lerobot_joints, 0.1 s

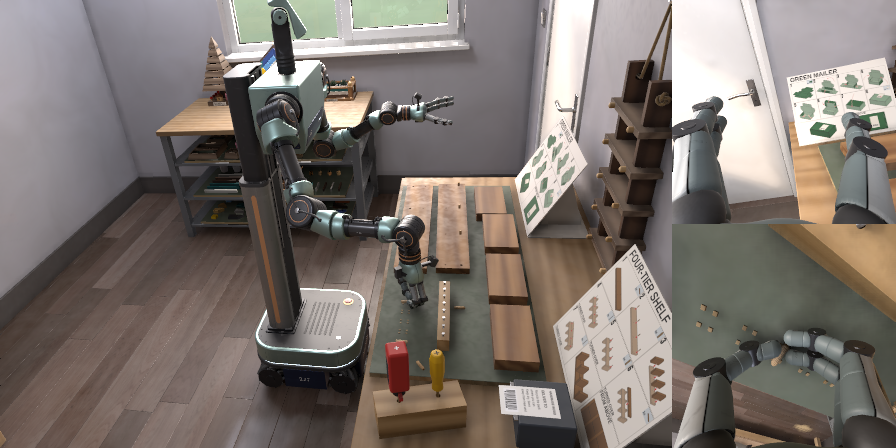R joints 23 41 67 37 -95 42, 496 -548 817, 0 0 -100, 55 -83 0, 3, tips 0 -11 130, 12 8 131, -12 9 131. L joints -5 14 128 0 -32 91, 588 268 1088, 100 -3 1, -2 -97 -24, 126, tips 0 75 145, 12 -74 147, -12 -74 147. Torso joints 707. Base. Camera 606 -1720 1784, -22 83 -51, 98 19 -10
{"right_j1.pos": 23.1, "right_j2.pos": 41.1, "right_j3.pos": 67.3, "right_j4.pos": 37.3, "right_j5.pos": -95.1, "right_j6.pos": 41.6, "right_grip.pos": 2, "right_thumb_x.pos": 0.0, "right_thumb_y.pos": -11.3, "right_thumb_z.pos": 130.0, "right_index_x.pos": 11.5, "right_index_y.pos": 8.2, "right_index_z.pos": 130.6, "right_middle_x.pos": -11.5, "right_middle_y.pos": 8.6, "right_middle_z.pos": 130.6, "left_j1.pos": -5.3, "left_j2.pos": 14.5, "left_j3.pos": 128.2, "left_j4.pos": -0.2, "left_j5.pos": -31.9, "left_j6.pos": 90.8, "left_grip.pos": 100, "left_thumb_x.pos": 0.0, "left_thumb_y.pos": 75.1, "left_thumb_z.pos": 145.4, "left_index_x.pos": 11.5, "left_index_y.pos": -74.1, "left_index_z.pos": 146.5, "left_middle_x.pos": -11.5, "left_middle_y.pos": -74.1, "left_middle_z.pos": 146.5, "t1.pos": 707.4, "forward.pos": 0.0, "left.pos": 0.0, "turn_left.pos": 0.0}

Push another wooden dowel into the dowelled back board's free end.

{"right_j1.pos": 23.2, "right_j2.pos": 41.1, "right_j3.pos": 67.3, "right_j4.pos": 37.3, "right_j5.pos": -95.1, "right_j6.pos": 41.6, "right_grip.pos": 0, "right_thumb_x.pos": 0.0, "right_thumb_y.pos": -7.3, "right_thumb_z.pos": 129.0, "right_index_x.pos": 11.5, "right_index_y.pos": 4.7, "right_index_z.pos": 130.5, "right_middle_x.pos": -11.5, "right_middle_y.pos": 3.6, "right_middle_z.pos": 130.6, "left_j1.pos": -5.3, "left_j2.pos": 14.5, "left_j3.pos": 128.2, "left_j4.pos": -0.2, "left_j5.pos": -31.9, "left_j6.pos": 90.7, "left_grip.pos": 100, "left_thumb_x.pos": 0.0, "left_thumb_y.pos": 75.2, "left_thumb_z.pos": 145.4, "left_index_x.pos": 11.5, "left_index_y.pos": -74.1, "left_index_z.pos": 146.5, "left_middle_x.pos": -11.5, "left_middle_y.pos": -74.1, "left_middle_z.pos": 146.5, "t1.pos": 707.4, "forward.pos": -0.2, "left.pos": 0.1, "turn_left.pos": 0.0}
